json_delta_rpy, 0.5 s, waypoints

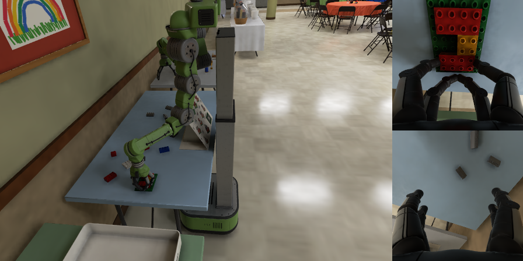R 358 -488 1042, 0 0 -100, 90 43 0, 126, tips 18 -74 147, 18 74 147, -18 74 147, -18 -74 147. L 300 458 785, 1 0 -100, -100 -3 -1, 57, tips 18 35 146, 18 -38 145, -18 -5 146, -18 5 146. Base. Camera -131 1283 1680, 13 -83 -54, -99 -12 -6

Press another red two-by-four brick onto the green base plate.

{"right": {"position": {"x": 1.8, "y": 2.5, "z": 1.0}, "rotation": {"roll": -0.2, "pitch": 0.1, "yaw": 0.0}, "middle": {"middle_x": 0.0, "middle_y": -0.1, "middle_z": 0.0}, "ring": {"ring_x": 0.0, "ring_y": 0.1, "ring_z": 0.0}}, "left": {"position": {"x": 0.0, "y": -0.7, "z": 0.5}, "rotation": {"roll": 0.1, "pitch": 0.5, "yaw": -0.1}, "grip": 0.33, "thumb": {"thumb_x": 0.1, "thumb_y": -25.5, "thumb_z": -6.9}, "index": {"index_x": 0.0, "index_y": 37.5, "index_z": -10.5}, "middle": {"middle_x": 0.0, "middle_y": 34.7, "middle_z": -23.9}, "ring": {"ring_x": 0.0, "ring_y": -35.0, "ring_z": -24.0}}}
